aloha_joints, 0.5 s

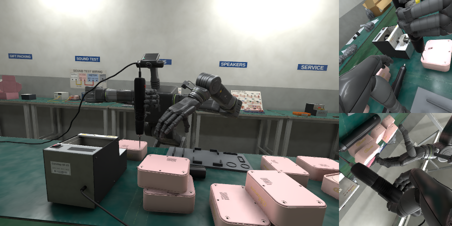R joints 114 6 -87 102 7 -66 -4, 617 150 226, 99 -11 2, 11 99 -3, 37, tips 15 22 124, 21 74 126, 4 74 125, -12 74 121, -28 69 109. L joints 108 58 -67 85 102 -72 -6, 621 285 134, -2 -18 -98, -82 57 -8, 96, tips 15 22 118, 21 -115 119, 4 -116 120, -13 -116 117, -29 -113 96. Torso joints 100. Base. Camera 1165 436 303, -94 -29 -17, -30 95 5
[1.882, 1.019, -1.176, 1.476, 1.773, -1.257, -0.103, 1.00, 0.015, 0.022, 0.118, 0.021, -0.115, 0.119, 0.004, -0.116, 0.120, -0.013, -0.116, 0.117, -0.029, -0.113, 0.096, 1.986, 0.104, -1.526, 1.785, 0.121, -1.145, -0.066, 0.39, 0.015, 0.022, 0.124, 0.021, 0.074, 0.126, 0.004, 0.074, 0.125, -0.012, 0.074, 0.121, -0.028, 0.069, 0.109, 0.100, 0.000, 0.000, 0.000]

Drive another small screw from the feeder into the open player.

[1.879, 1.018, -1.177, 1.474, 1.773, -1.255, -0.105, 1.00, 0.015, 0.021, 0.118, 0.021, -0.114, 0.119, 0.004, -0.116, 0.120, -0.013, -0.115, 0.117, -0.028, -0.114, 0.095, 1.977, 0.105, -1.547, 1.788, 0.100, -1.145, -0.045, 0.23, 0.017, 0.061, 0.109, 0.020, 0.052, 0.120, 0.004, 0.063, 0.121, -0.012, 0.070, 0.120, -0.027, 0.069, 0.109, 0.100, 0.000, 0.000, 0.000]
